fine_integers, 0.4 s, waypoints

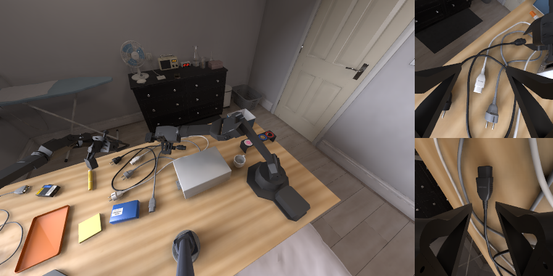R 468 -119 60, 35 -28 -90, -76 48 -44, 34. L 519 120 140, 27 -66 -70, -81 -55 20, 66. Camera -89 -38 669, 61 -33 -72, -47 -88 0
46804,-11900,5977,-13881,25417,-6253,3398,51878,11979,14004,22539,-10788,7790,6600

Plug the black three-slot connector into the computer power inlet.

47475,-12139,4683,-13188,25384,-7912,3398,51876,11982,14003,22549,-10781,7801,6600
